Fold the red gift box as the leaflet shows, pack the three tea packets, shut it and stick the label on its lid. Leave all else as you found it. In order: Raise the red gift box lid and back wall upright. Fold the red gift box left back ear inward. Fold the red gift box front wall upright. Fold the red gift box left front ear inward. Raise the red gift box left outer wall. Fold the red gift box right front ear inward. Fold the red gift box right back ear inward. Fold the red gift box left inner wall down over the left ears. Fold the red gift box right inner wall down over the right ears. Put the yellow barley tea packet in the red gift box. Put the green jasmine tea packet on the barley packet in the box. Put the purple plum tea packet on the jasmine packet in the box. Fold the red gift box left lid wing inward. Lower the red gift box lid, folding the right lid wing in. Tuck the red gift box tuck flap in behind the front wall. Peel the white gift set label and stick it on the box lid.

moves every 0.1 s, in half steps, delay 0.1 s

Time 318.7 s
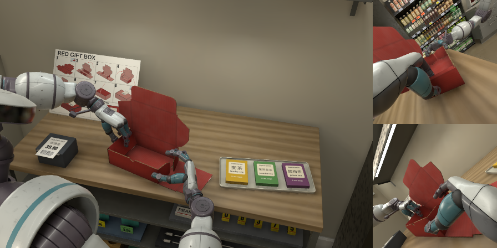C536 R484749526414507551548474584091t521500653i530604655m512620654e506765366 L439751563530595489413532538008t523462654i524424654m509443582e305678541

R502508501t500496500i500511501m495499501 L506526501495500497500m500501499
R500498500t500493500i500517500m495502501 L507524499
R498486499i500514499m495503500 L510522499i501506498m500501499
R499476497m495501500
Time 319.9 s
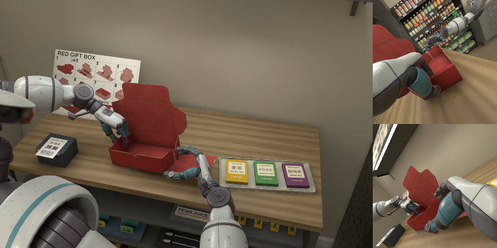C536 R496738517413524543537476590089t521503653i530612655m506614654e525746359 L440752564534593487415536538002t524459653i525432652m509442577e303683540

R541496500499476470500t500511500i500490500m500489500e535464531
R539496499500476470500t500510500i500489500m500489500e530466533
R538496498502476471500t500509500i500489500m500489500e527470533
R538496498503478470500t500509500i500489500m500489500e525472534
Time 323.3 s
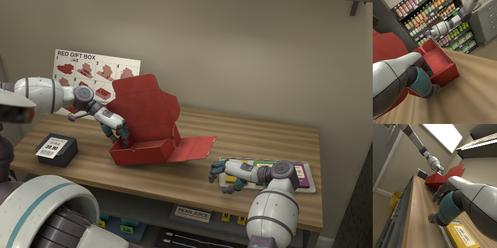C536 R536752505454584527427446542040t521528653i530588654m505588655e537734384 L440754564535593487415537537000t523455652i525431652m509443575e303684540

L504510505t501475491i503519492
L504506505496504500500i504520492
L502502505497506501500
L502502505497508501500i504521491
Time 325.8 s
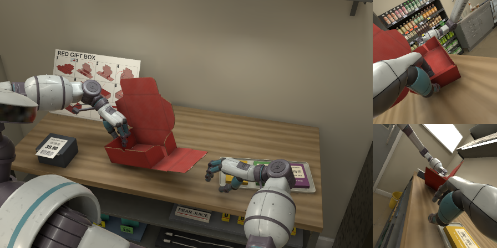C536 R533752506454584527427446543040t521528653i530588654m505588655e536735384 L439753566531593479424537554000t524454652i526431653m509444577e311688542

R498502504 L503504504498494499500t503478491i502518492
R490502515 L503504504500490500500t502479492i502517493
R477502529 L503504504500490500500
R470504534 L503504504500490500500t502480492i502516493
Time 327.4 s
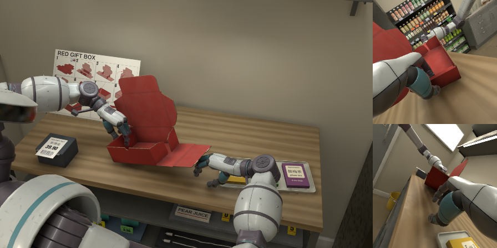C536 R523755515454584527427446543040t521528653i530588654m505588655e534738390 L440753567533593482419538545009t522462653i524423653m509444578e308688541

Li499496501m499501510
Li500500501m499499514
Rm501500500 Lm500498514
Lm500499513
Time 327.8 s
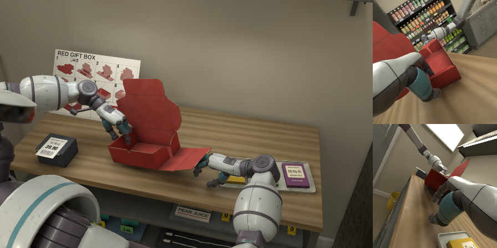C536 R523754515454584527427446543040t521528653i530588654m505588655e534738390 L439752568534592482419538545017t522468653i523415655m508446590e308688541

Lm500498510
R501502503
hold
L504516497m499499505
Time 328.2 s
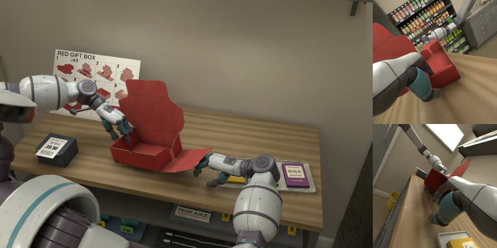C536 R522755515454584527427446543040t521528653i530588654m506588655e534738390 L439751568534592482420539545017t522468653i523416655m509446596e307688540

L502510501
L493486505499502506500m499499504
Rm499501499 L485460510502500508500m500500503e492466502
L488436509505500512500m500499498e493446505
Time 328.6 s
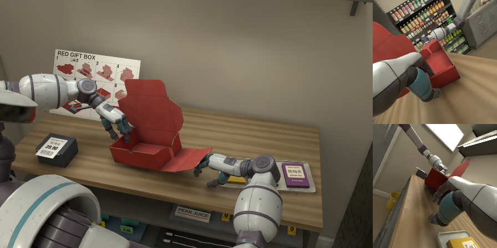C536 R523755515454584527427446543040t521528653i530588654m506588655e534738389 L438749568532593482419537546017t522468653i523416655m508445600e307687541

L492428502509502516500m500499495e501438507
Rm500500501 L502440496512502523500e515434510
L510450494516502529500m500501497
L514462492518502533500
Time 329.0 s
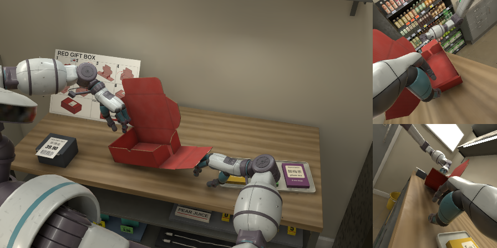C536 R523754515454584527427446543040t521528653i530588654m505589654e534738390 L437736569519598490415522548018t522468653i523416655m508444595e307674542

L516466493519502531500m500501498
L509478496513500521500
L504490497506500510500
L498498499
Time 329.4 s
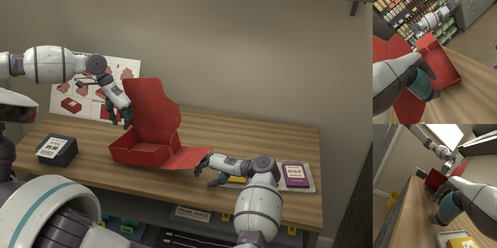C536 R523755515454584527427446543040t521528653i530588654m505589655e534738390 L438730568501600500413500550017t522468653i523416655m508445593e314662544

hold
hold
hold
hold
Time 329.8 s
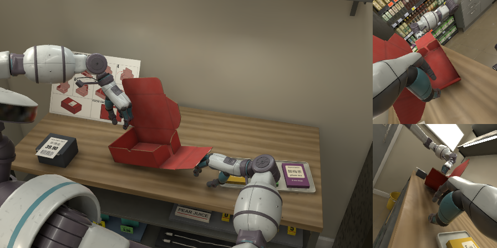C536 R523755515454584527427446543040t521528653i530588654m505589655e534738390 L438730568500600500414500550017t522468653i523416655m508445593e315661544

hold
L498500499
L497500496
L499498497
hold
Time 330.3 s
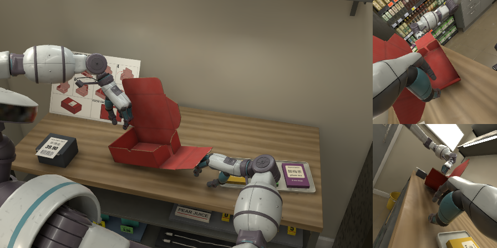C536 R523755515454584527427446543040t521528653i530588654m505589655e534738390 L438730568500600500414500550017t522468653i523416655m508445593e315661544

hold
hold
Lt500501501i500498500
Lt499513503i499483500m500498507
Lt497537500i499456493m498480531
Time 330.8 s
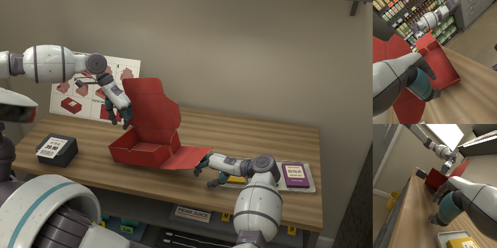C536 R523755515454584527427446543040t521528653i530588654m505589655e534738390 L438730567500600500414500550019t521469653i523415655m508445593e315661544

Lt500561487i502442485m497436546
Lt499558478i503449479m497412529
Lt499538479i507472486m500418504
Lt501516487i506484489m501455491
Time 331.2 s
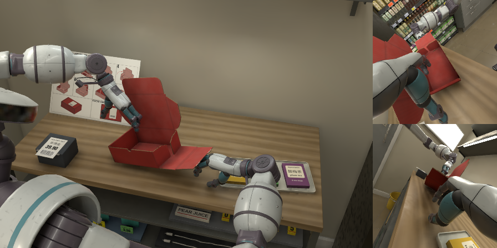C536 R523755515454584527427446543040t521528653i530588654m505589655e534738390 L438730567500600500414500550119t520532641i525351638m505370640e315661544

Lm501482493
Lt502503496
L501504498t501495505i500503503m500502502
L505518496501502503500t500488510i500507507m500506507e514494503
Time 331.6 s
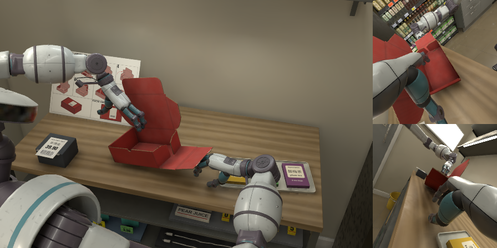C536 R523755515454584527427446543040t521528653i530588654m505589655e534738390 L438730567500600500414500550119t521544631i530340631m506340631e315661544

L510532494503502506500t500489509i500510509m500509509e520496504
L513536493505502507500t500490506i500511509m500511509e522502505
L511542492505502507500t500491506i500511509m500511509e522508505
L511540492503502506500i500511508m500511508e522510505
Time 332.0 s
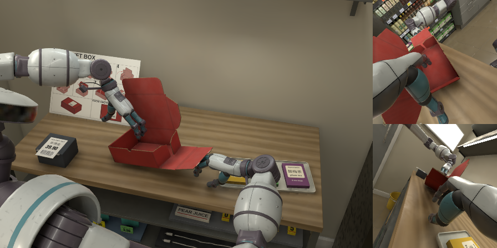C536 R523755515454584527427446543040t521528653i530588654m505589655e534738390 L440737566496600503414495552119t521531642i530353642m506351642e318661545

L511542492503502506500i500511508m500511508e527506506
L511546492505502507500t500498501i500506504m500507505
L514540492506502506500t500498501i500506503m500505503
L512540491t500496502i500504502m500504502
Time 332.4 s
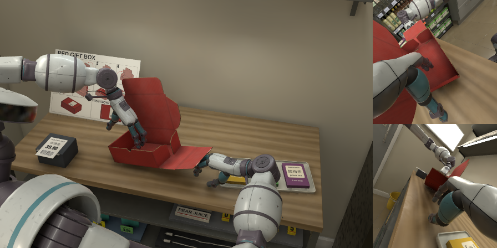C536 R523755515454584527427446543040t521528653i530588654m505589655e534738390 L442746565490599506416489553119t521524646i530364650m506363651e324663546

L511536492t500493503
L508534493t500496501i500505502m500504501
R500498500 L508536493t500489502i500510503m500506501e511512501
R499492497500502500500 L506542494t500483504i500514504m500508502e517512502
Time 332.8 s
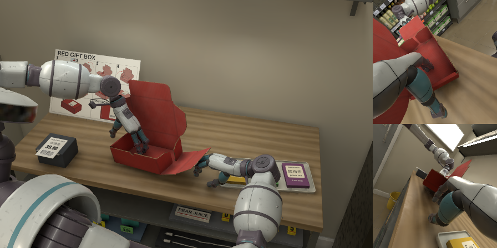C536 R523755515454584527427446543040t521528653i530588654m505588655e534738390 L445753563490599506416488553119t521517649i529369653m506368652e327666547

R497482494 L504542497t500483504i500512503m500507502
R491464491502504501500 L500528500t501506500i500491497m500496500
R486450492503506504500 L495528502i500486496m499492500
R479446505m501501499 Lt500513498i501484495m499490500
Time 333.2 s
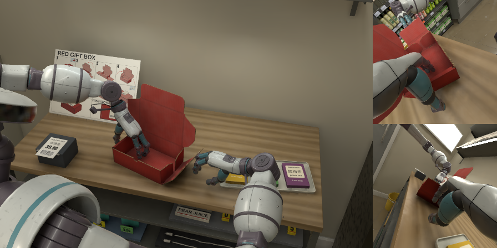C536 R521749513454584529428446544040t521528653i530588654m505588655e534737387 L446757562493600506416491553114t522508652i530374654m506373653e328669547

R474452518501500503500 Li500496498m499490500
R467458527 Lm499489500
R460464531 Li500502501m499489500
R455470532m500501501 Lm499488500
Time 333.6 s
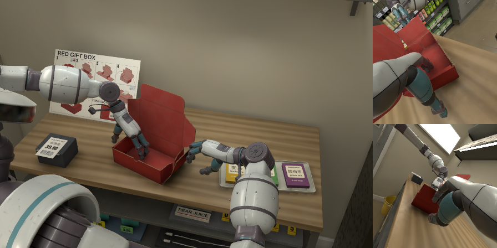C536 R514738517453583530429445544040t521528653i530588654m506588654e535736388 L446758563494600505415492553119t521517651i530367651m507371652e327670547

R452478533500500500500 Lm498487500
R448488535497500496500m499504502e498498529 Lm498486500
R447496537497500494500m499505501e500494530 Lm498485500
R454506534497500494500m499505501
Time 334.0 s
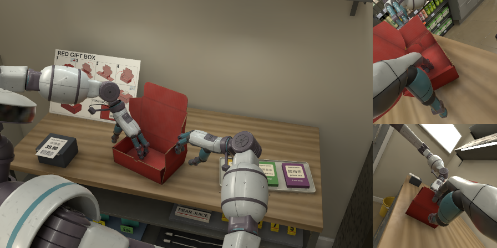C536 R504734523455585529429447545039t521528653i530588654m506586654e534736394 L445757563495600505415493553119t521517651i530367652m506371653e326670547

R464512528496500495500m500504501 Lm498484499
R479514518m500504501 Lm498484498
Rm500504501 Lm498483498
hold
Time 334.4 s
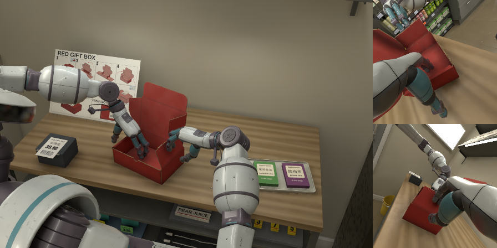C536 R497735528457586527427449546040t521528653i530588654m506589655e533736399 L445757563495600505415493553119t521517651i530367652m506368654e326670547

Lm497484498
R498506504499500497500m500502501 Lm498487498
R479510509495500493500
R460516514491500488500 Lm498490498
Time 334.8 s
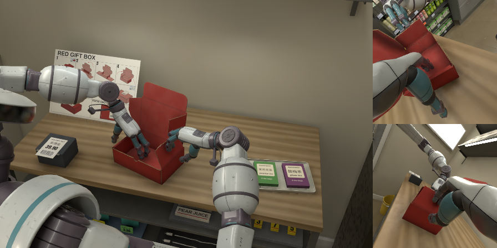C536 R496735528458587527427450546040t521528653i530588654m506589655e533736399 L445757563495600505415493553119t521517651i530367652m505363653e326670547

R456524514486500481500 L503524499m498491498
R462530511483500472500 Lm498493499
R474532506481500469500i500502501 Lm499495499
R482534504481500469500 Lm499497500
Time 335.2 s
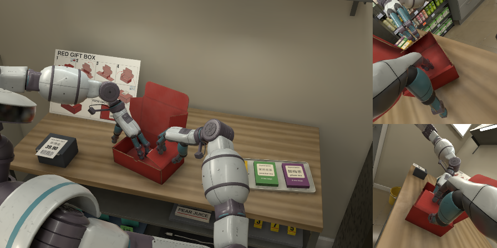C536 R488740530473595518420467551040t521528653i530588654m506589655e534733404 L446758563495600505415493553119t521517651i530367652m505360652e326671547

R489538503481500469500m500501500 Lm499498501
R492540502479500468500 Lm499500501
R494540506479500468500m500499500 Lm499500501
R496540507479500468500 Lm500501502
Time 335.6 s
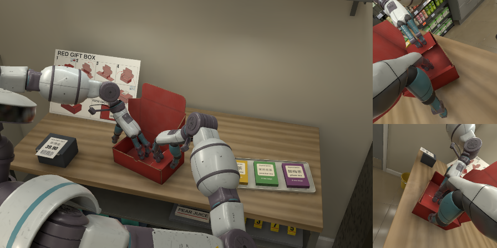C536 R486748529496600503416495554041t521528653i530589655m506590655e535727411 L446758563495600505415493553119t521517651i530367652m505361652e326671547

R497540505478500470500m500498500 Lm500502502
R497534505480500471500 Lm500503502
R500524504487500479500i500499499 Lm500504502
R500514504492500486500 Lm500505502
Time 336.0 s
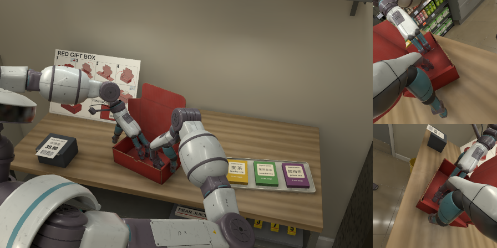C536 R486755529518598489418521553041t521528653i530589655m506589655e534723421 L446758562495600505415493553119t521517651i530367652m505362652e327671547

Rm500498500 Lm500506503
Lm500506503
Lm500507503
Lm500507503
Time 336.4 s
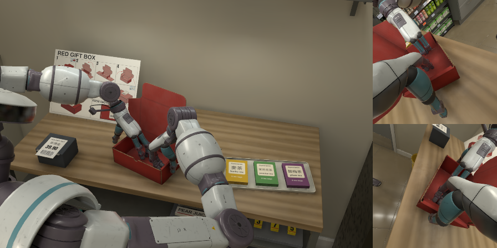C536 R486756529522597486419526552040t521528653i530588654m506589655e533722424 L446758562495600505415493553119t521517651i530367652m505363652e327670547

R504502502t500502500i500499500 Lm500508503
R506502501498500499500t500505500i500496501e505492498 Lm500509503
R507502499t500505500
R510502499498500499500t500505500i500501500 Lm501510503
R511502497496500498500t500504500i500502499
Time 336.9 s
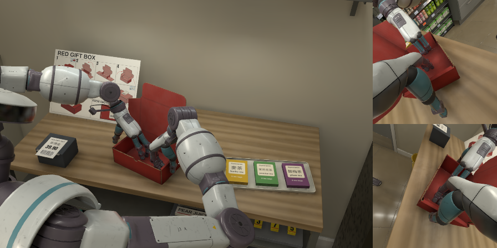C536 R487755529522597486419526552034t521532653i530587655m506588655e534721424 L447758562495600505415493553119t521517651i530367652m505363652e327671547

R510500499497500496500t500504500 Lm501511503
R508500498t500504500m500499499 Lm501511503
R508500498499500497500t500504500m500498499 Lm501512504
R508500498t500504500i500499500m500498499
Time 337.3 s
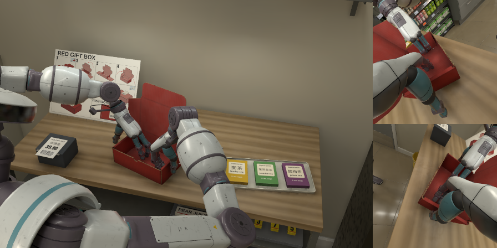C536 R488755528524596485419528552033t522537653i530590655m506591655e534720424 L447758562495600505415493553119t521517651i530367652m506364652e327671547

R510500499498500499500t500504500i500499500m500498499 Lm501513504
R510500499496500498500t500504500i500499500 Lm500513503
R508502498497500496500t499503500i500499500m500498499 Lm500514503
Rt499503500m500498499
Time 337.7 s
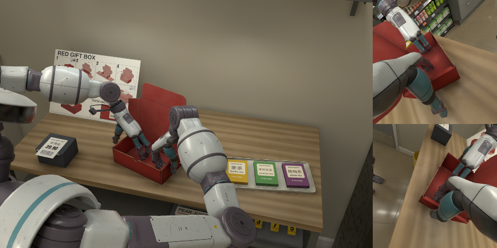C536 R489755527525595484419530551031t522542653i530593655m506594655e535720424 L447758562495600505415493553119t521517651i530367652m506364653e327671547

R504504500497500496500t500503500 Lm501515503
Rt500503500i500497499m500498499
Rt500503500i500498499m500498499 Lm501515503
Rt500503500 Lm501515503
